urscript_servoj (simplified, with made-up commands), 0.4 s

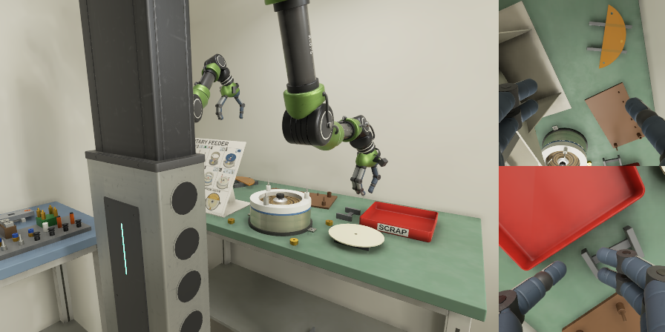R joints 1 12 79 -21 -56 -146, 602 -267 104, 0 0 -100, -88 48 0, 30, tips 0 -24 146, 12 23 147, -12 23 147. L joints 20 25 103 27 -96 146, 604 358 356, 1 0 -100, 91 -42 0, 88, tips 0 53 145, 12 -52 146, -12 -52 147. Torso joints 826. Base. Camera -478 -539 409, 79 58 -20, 59 -81 -1
right: servoj([0.0252, 0.2104, 1.3767, -0.3678, -0.9737, -2.5520])
right: rq_move(194)
right: set_thumb([0.000, -0.024, 0.146])
right: set_index([0.012, 0.023, 0.147])
right: set_middle([-0.012, 0.023, 0.147])
left: servoj([0.3487, 0.4433, 1.8013, 0.4707, -1.6838, 2.5527])
left: rq_move(77)
left: set_thumb([0.000, 0.053, 0.145])
left: set_index([0.012, -0.052, 0.146])
left: set_middle([-0.012, -0.052, 0.147])
set_torso([0.826])
set_base([0.000, 0.000, 0.0000])

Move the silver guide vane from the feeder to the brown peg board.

right: servoj([0.0252, 0.2317, 1.3403, -0.3706, -0.9635, -2.5472])
right: rq_move(193)
right: set_index([0.012, 0.024, 0.147])
left: servoj([0.3422, 0.4564, 1.7688, 0.4652, -1.6693, 2.5494])
left: rq_move(76)
set_base([-0.019, -0.001, 0.0003])
